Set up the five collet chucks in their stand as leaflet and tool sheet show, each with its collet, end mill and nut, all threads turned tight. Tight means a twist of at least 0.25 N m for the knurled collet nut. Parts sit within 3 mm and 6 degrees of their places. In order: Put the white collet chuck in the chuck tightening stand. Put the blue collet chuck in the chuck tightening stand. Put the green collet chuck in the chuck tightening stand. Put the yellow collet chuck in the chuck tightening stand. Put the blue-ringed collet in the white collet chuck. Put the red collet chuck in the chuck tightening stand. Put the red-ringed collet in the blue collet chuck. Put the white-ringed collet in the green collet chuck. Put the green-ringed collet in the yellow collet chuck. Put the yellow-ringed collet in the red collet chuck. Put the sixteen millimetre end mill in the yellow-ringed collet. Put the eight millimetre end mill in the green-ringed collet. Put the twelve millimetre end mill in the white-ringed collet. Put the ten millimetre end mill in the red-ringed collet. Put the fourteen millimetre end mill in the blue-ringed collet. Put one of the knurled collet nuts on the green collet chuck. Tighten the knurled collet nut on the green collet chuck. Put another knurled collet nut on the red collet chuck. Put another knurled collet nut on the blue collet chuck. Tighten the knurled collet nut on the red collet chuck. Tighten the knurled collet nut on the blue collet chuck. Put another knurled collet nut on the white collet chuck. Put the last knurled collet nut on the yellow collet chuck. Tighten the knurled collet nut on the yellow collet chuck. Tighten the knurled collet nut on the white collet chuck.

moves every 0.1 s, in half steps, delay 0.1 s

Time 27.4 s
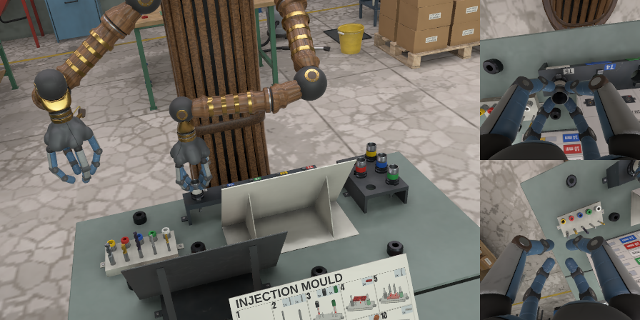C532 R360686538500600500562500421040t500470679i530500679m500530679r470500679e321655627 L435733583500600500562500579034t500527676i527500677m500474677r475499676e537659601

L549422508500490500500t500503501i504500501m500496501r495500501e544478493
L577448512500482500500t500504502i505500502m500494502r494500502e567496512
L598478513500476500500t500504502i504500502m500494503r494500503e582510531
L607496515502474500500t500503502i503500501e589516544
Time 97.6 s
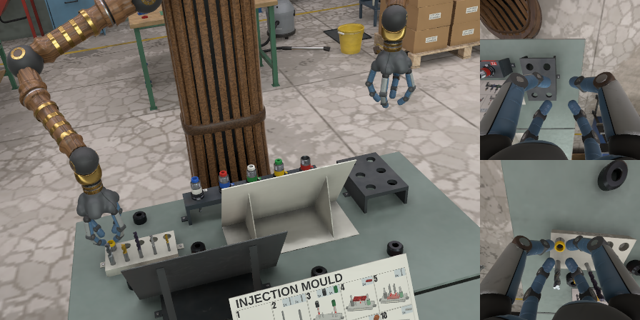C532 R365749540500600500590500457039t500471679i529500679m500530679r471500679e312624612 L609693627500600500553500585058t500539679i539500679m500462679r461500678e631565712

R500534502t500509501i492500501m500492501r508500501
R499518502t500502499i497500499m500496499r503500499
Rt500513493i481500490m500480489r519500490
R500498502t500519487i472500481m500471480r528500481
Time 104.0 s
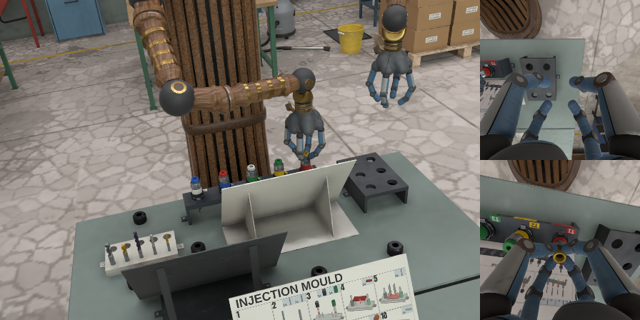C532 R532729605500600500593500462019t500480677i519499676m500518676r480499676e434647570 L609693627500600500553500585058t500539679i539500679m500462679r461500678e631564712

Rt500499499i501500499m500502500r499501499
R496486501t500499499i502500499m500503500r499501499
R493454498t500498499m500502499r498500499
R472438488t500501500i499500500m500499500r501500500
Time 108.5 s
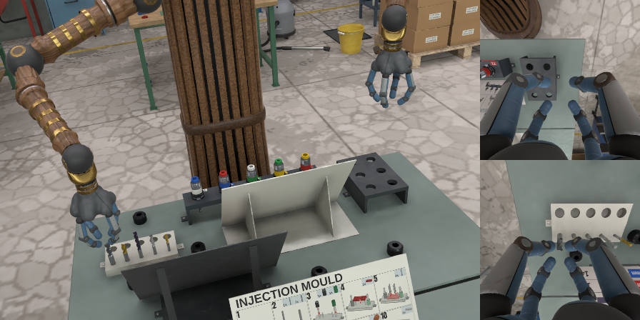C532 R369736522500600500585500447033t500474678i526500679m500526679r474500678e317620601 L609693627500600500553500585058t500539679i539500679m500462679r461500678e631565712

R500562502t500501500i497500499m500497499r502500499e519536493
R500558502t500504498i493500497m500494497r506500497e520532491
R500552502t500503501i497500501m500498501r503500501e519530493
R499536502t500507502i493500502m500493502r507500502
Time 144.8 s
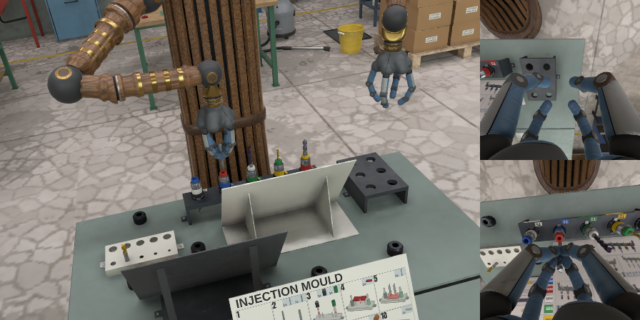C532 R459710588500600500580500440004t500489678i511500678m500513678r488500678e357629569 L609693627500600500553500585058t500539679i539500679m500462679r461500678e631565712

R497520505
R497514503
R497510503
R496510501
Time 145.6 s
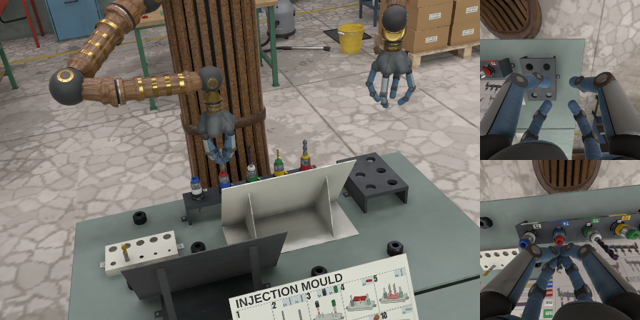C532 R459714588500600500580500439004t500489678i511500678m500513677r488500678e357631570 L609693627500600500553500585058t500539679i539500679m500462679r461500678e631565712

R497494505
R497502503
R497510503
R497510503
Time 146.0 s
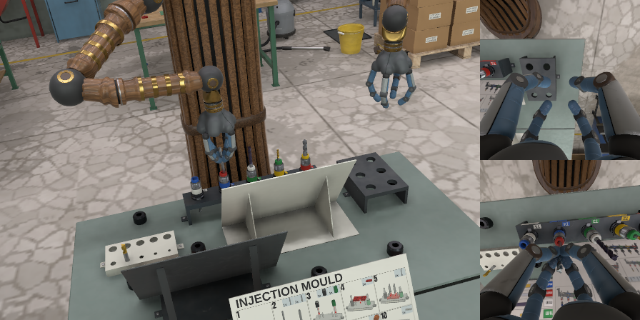C532 R459714589500600500580500440004t500489678i511500678m500513678r488500678e357631570 L609693627500600500553500585058t500539679i539500679m500462679r461500678e631565712

R498510500i480501488r520499488
hold
hold
hold
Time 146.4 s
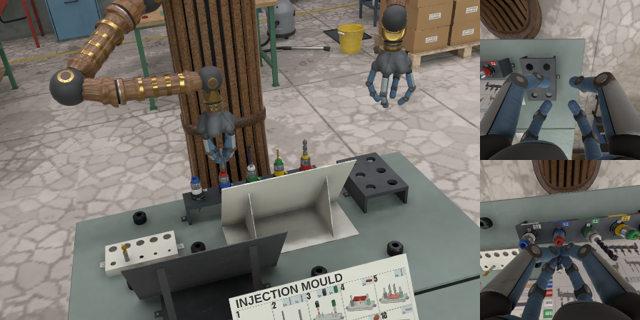C532 R459714589500600500580500440004t500489678i511500678m500513677r488500678e357631570 L609693627500600500553500585058t500539679i539500679m500462679r461500678e631565712

R498498499
R497490495
R497494497
R498504500
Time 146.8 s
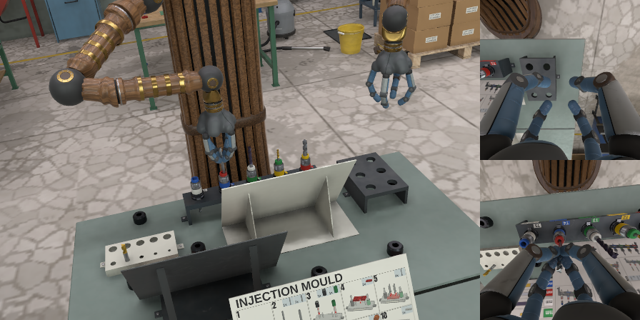C532 R459713587500600500580500439004t500489678i511500678m500513678r487500678e357631570 L609693627500600500553500585058t500539679i539500679m500462679r461500678e631565712

R499510502
R497510503
R496510501
hold
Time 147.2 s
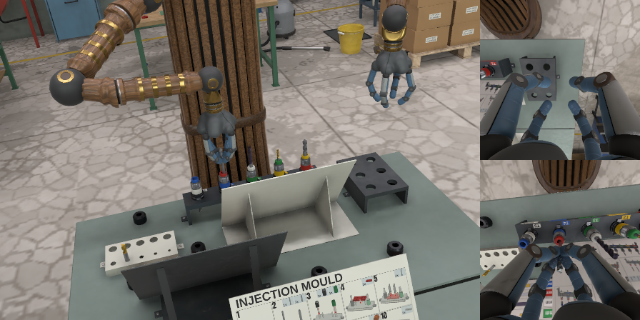C532 R459714588500600500580500440004t500489678i511500678m500513677r488500678e357631570 L609693628500600500553500585058t500539679i539500679m500462679r461500678e631565712

hold
hold
R496490501
R496472501
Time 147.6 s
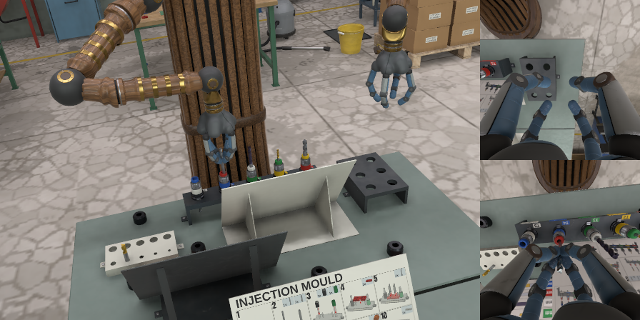C532 R459714588500600500580500440004t500489678i511500678m500513678r487500678e357631570 L609693627500600500553500585058t500539679i539500679m500462679r461500678e631565712

R497456503e500476490
R497450503e501470487
R498462499
R499476496
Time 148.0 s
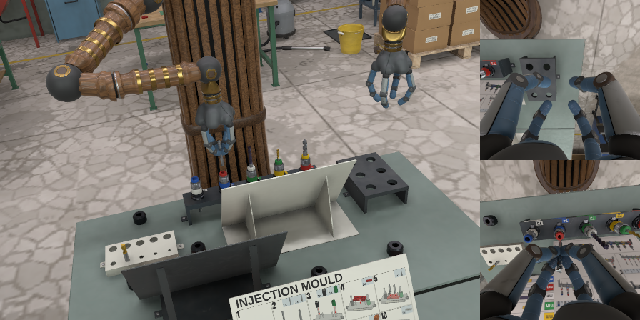C532 R459705587500600500580500440004t500489678i511500678m500513678r487500678e357627569 L609693627500600500553500585058t500539679i539500679m500462679r461500678e631565712

R499488496
R498494499
hold
hold
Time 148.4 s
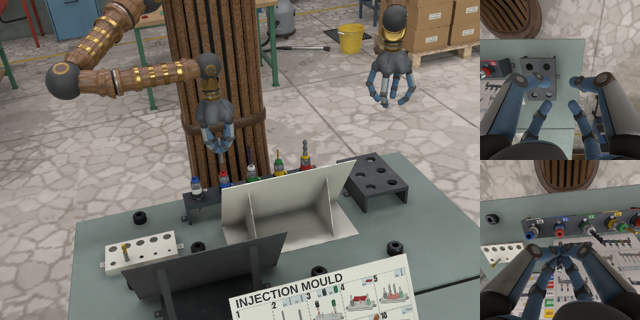C532 R459703586500600500580500440004t500489678i511500678m500513678r487500678e357625568 L609693627500600500553500585058t500539679i539500679m500462679r461500678e631565712

hold
R497518505
R496538507m500481489
R494544510
R494538508
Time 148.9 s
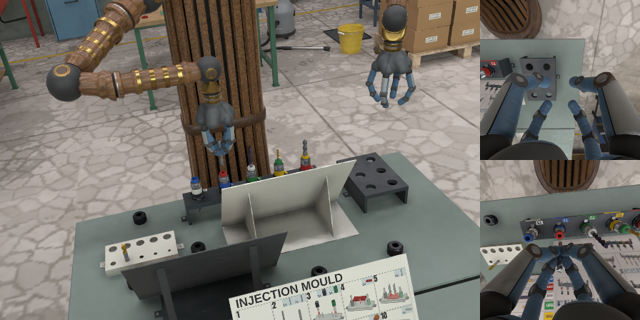C532 R459707587500600500580500439004t500489678i511500678m500513678r487500678e357628569 L609693627500600500553500585058t500539679i539500679m500462679r461500678e631565712

R495526505
R497516503
R497514503
R497512503
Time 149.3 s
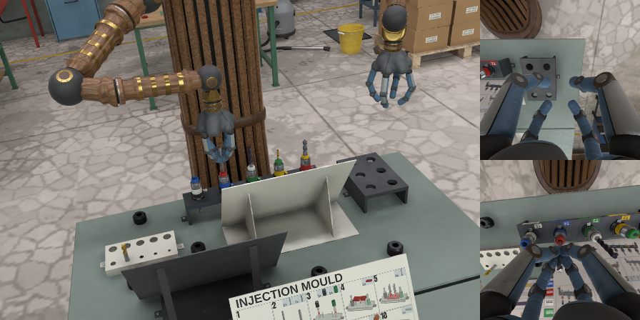C532 R458713588500600500580500439004t500489678i511500678m500513678r487500678e356631570 L609693627500600500553500585058t500539679i539500679m500462679r461500678e631565712

R498506500
hold
hold
hold
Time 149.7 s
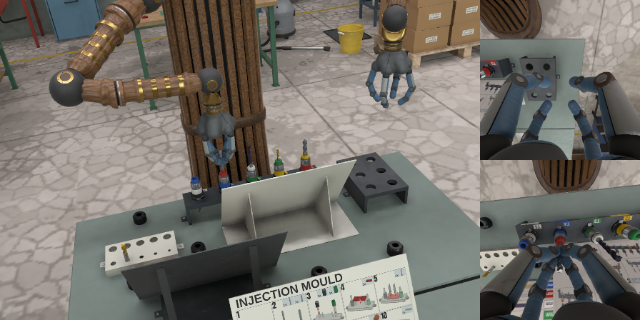C532 R458715588500600500580500440004t500489678i511500678m500513678r487500678e356632571 L609693627500600500553500585058t500539679i539500679m500462679r461500678e631565712

R497512503
R499526502
R499534502e505512503
R499534504e505512503
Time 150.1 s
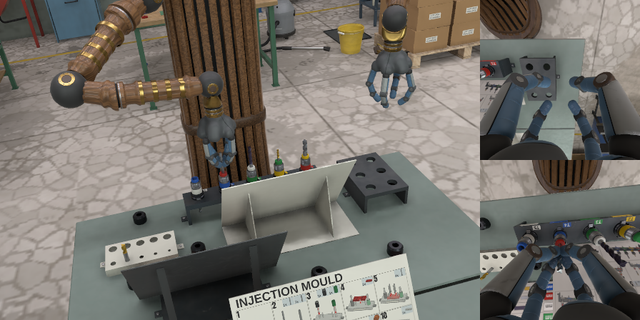C532 R459719588500600500580500440004t500489678i511500678m500513678r487500678e357634571 L609693627500600500553500585058t500539679i539500679m500462679r461500678e631565712

R499530502e503512503
R499524502t500509494i485501491m500485491r516500491
R499512502t500503498i495500497m500495497r505500497
Rt500499500i501500500m500501500r499500500
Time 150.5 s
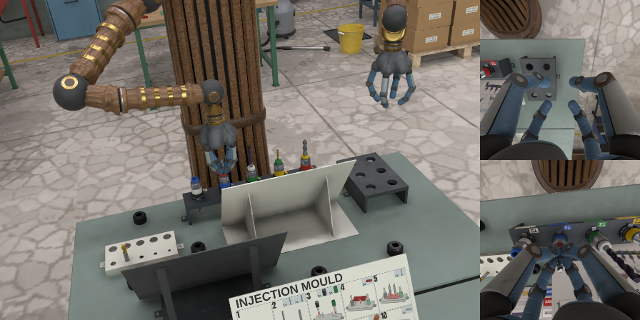C532 R459725588500600500580500440004t500489678i511500678m500513678r487500678e358636572 L609693627500600500553500585058t500539679i539500679m500462679r461500678e631565712

R498502500t500499500i501500500r499500500
R498496500t500499500i502500500m500502500r498500500
R496470501t500498500i502500500m500502500r497500500
R496436501t500494500i507500500m500506500r494500500
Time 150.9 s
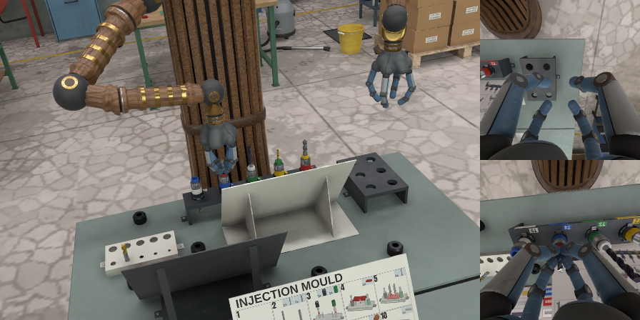C532 R459724588500600500580500440009t500487679i514500679m500515678r485500679e358636572 L609693627500600500553500585058t500539679i539500679m500462679r461500678e631565712

R489412497t500489500i510500500m500509500r491500500
R478410487500498500500t500497500i503500500m500502500r498500500e477444489
R450444465t500495500i505500500m500505500r496500500e448442507
R426486444502498500500t500496500i505500500m500504500r495500500
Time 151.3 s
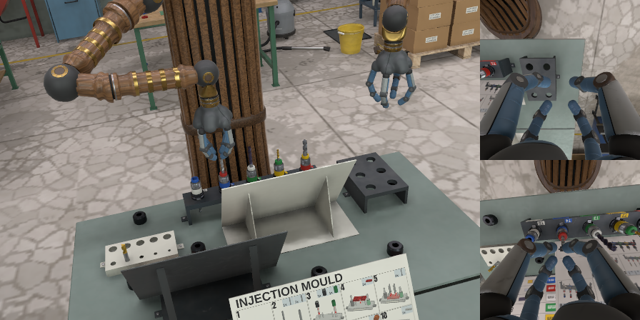C532 R456707586500600499580499440022t500479679i520500679m500521678r479500678e354628570 L609693627500600500553500585058t500539679i539500679m500462679r461500678e631565712

R414518435502498500500
R414532435500496500500m500503501
R416538436
R418538436498498500500e448480540
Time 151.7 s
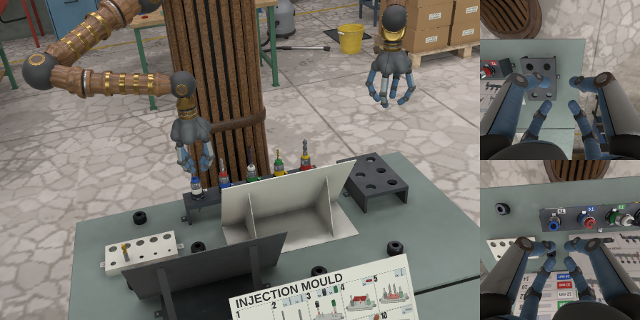C532 R438711572500600500581500442031t500475679i525500679m500525679r474500678e337621579 L609693627500600500553500585058t500539679i539500679m500462679r461500678e631565712

R418536436498498500500e455480536
R416536436e461486534
R417536438500498500500e466488531
R417536438e472492528
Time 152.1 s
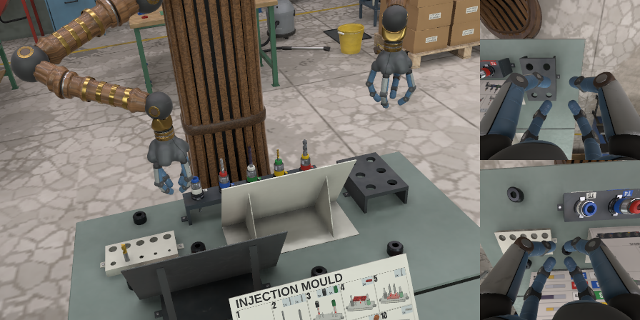C532 R420720557500600500582500443032t500475679i525500679m500526679r474500678e327617588 L609693627500600500553500585058t500539679i539500679m500462679r461500678e631565712

R416538436498498500500e477496524
R418538436498498500500e481498521
R418536436498496500500e487500515
R419536438e491504513
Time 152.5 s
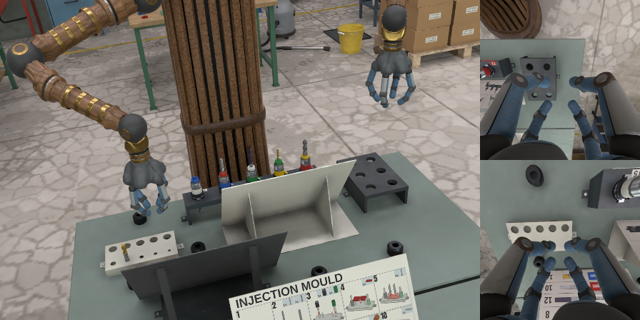C532 R402728543500600501583500445032t500475679i525500679m500526679r474500678e321616593 L609693627500600500553500585058t500539679i539500679m500462679r461500678e631565712

R419536440498498500500e498510507
R422534441498498500500e499510504
R434528450e502510501
R452520464e504510499
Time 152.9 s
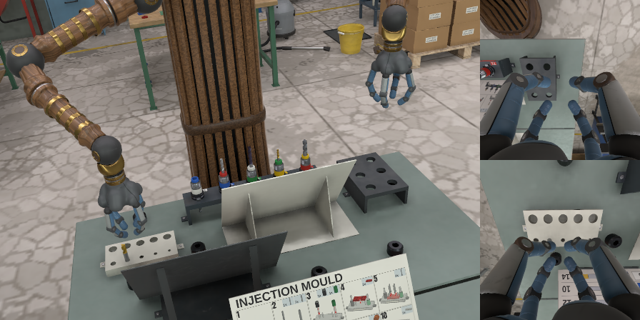C532 R385736530500600501585500447032t500475679i525500679m500526679r474500678e320617596 L609693627500600500553500585058t500539679i539500679m500462679r461500678e631565712

R472512480e503504497
R485506491e503504497
R493500498
hold
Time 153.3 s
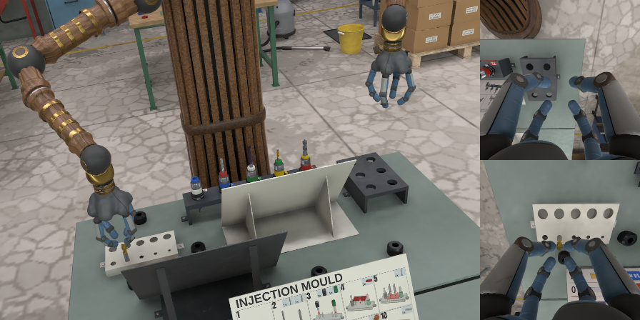C532 R379739525500600500585500447032t500475679i525500679m500526679r474500678e320618596 L609693627500600500553500585058t500539679i539500679m500462679r461500678e631565712

hold
hold
hold
R500500502500498500500
hold
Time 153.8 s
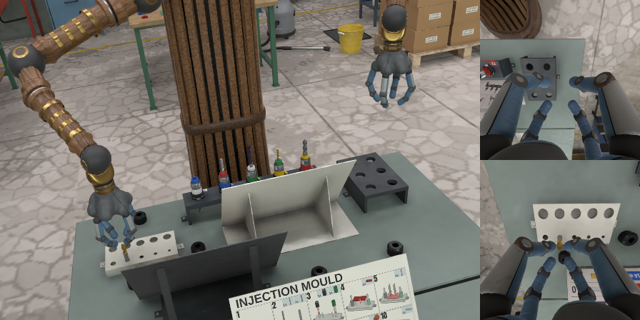C532 R379739525500600500585500447032t500475679i525500679m500526679r474500678e320618596 L609693627500600500553500585058t500539679i539500679m500462679r461500678e631565712

hold
R499498502
hold
R499502502500502500500t500502500i498500500m500497500r502500500
R499516502500510500500t500501500i498500500m500497499
R499534502500518500500t500505497i491500496m500491495r508500496
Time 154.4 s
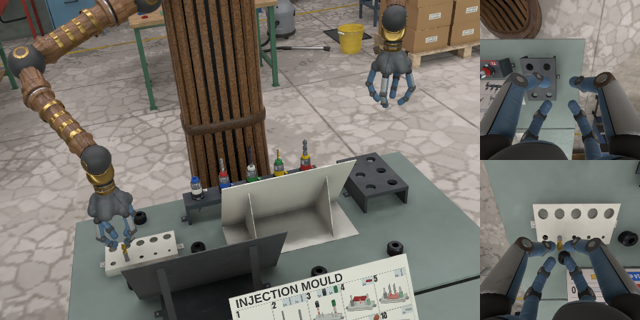C532 R379739525500600500584500446030t500476679i525500679m500525679r475500678e320618596 L609693627500600500553500585058t500539679i539500679m500462679r461500678e631565712

R499546502t500502500i498500500m500498500r503500500
R498550500498504500500t500503499i496500498m500495498r504500498
R500542500t500498502i502500502m500503502r497500502
R500532502t500504501i496500501m500497501r503500501e513516493
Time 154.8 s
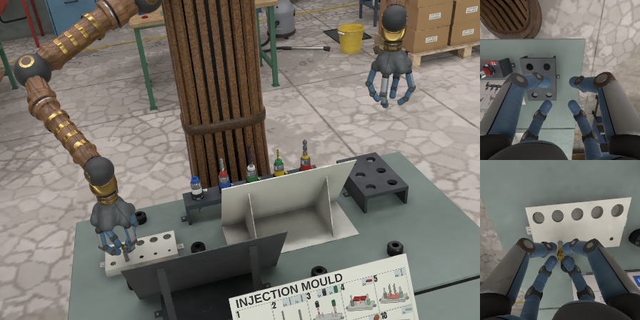C532 R379750525500600500580500440021t500479678i520500677m500520677r479500677e323625596 L609693627500600500553500585058t500539679i539500679m500462679r461500678e631565712

R500516502t500509501i493500502m500493502r508500502
R500504502500498500500t500504498i495500497m500495498r505500498
Rt500501500i499500500m500499500r501500500
Rt500500501i500501500m500499500r503500500
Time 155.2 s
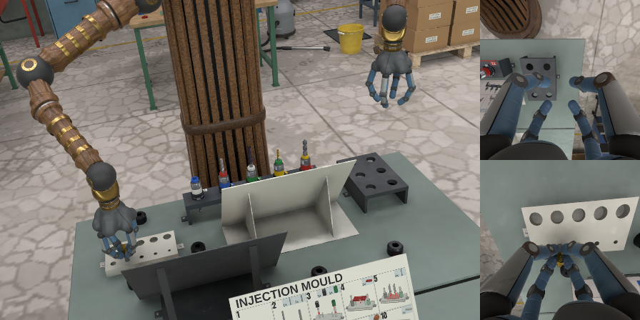C532 R379753525500600500580500440012t500484678i516500678m500516678r484500678e324628595 L609693627500600500553500585058t500539679i539500679m500462679r461500678e631565712

R499498502t500505499i494500498m500494498r506500498
R499498502500502500500t500510494i485500492m500485492r515500492
R499494502t500514492i480500488m500480488r519500488
R499482502
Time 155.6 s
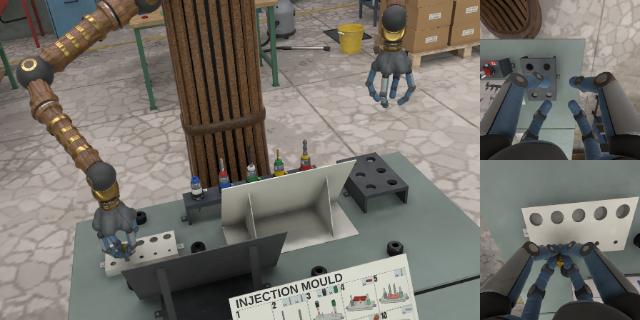C532 R379753525500600500580500440009t500486678i514500678m500514678r486500678e324628595 L609693627500600500553500585058t500539679i539500679m500462679r461500678e631565712

R499458502t500512493
R501434504
R512414516e480450503
R528408530e480446503
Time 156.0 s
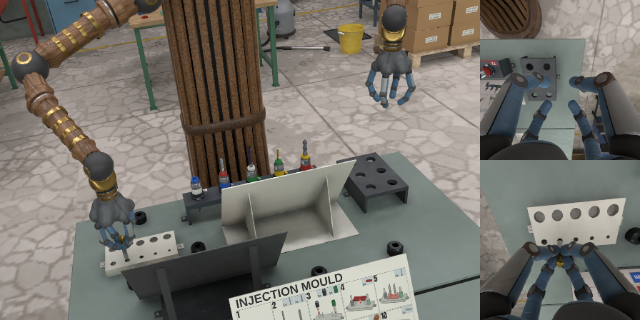C532 R380742526500600500580500440008t500486678i514500677m500514678r486500677e322623596 L609693627500600500553500585058t500539679i539500679m500462679r461500678e631565712

R547420548e484452502
R561436563
R569448571
R572456575
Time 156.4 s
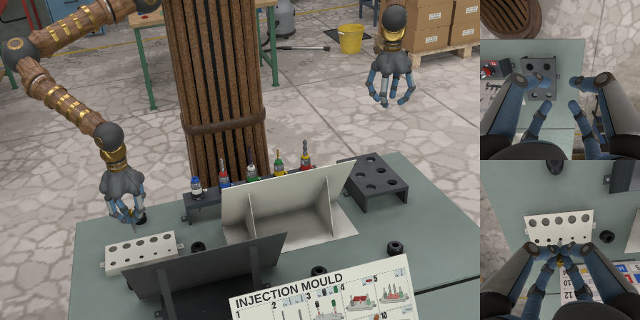C532 R391726537500600499580500440008t500486678i514500677m500514678r486500677e317613598 L609693627500600500553500585058t500539679i539500679m500462679r461500678e631565712

R572460575e507492488
R573460577e510492483
R573460577e514498480
R572460575e520502474
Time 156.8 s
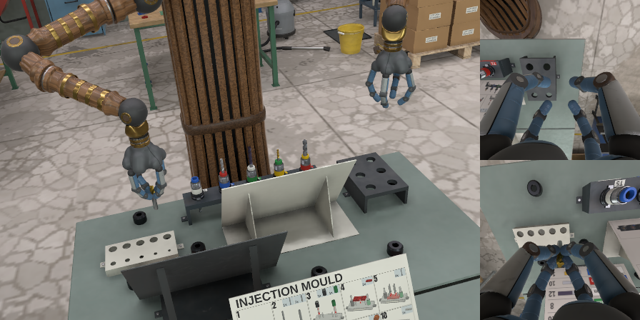C532 R407717553500600499580500440008t500486678i514500677m500514678r486500677e318611596 L609693627500600500553500585058t500539679i539500679m500462679r461500678e631565712

R572460575e525502469
R570458575
R570458573
R567462570
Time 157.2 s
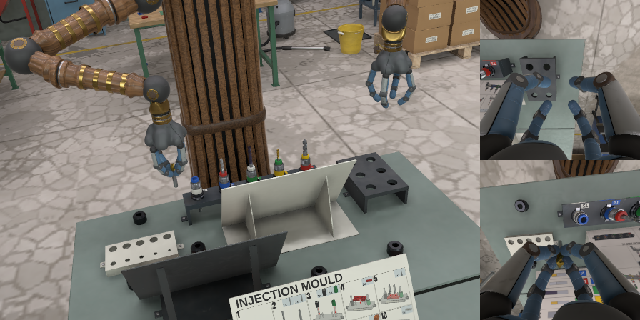C532 R423708569500600499580500440008t500486678i514500677m500514678r486500677e323611590 L609693627500600500553500585058t500539679i539500679m500462679r461500678e631565712

R554470559
R537478542
R521486526
R510492514
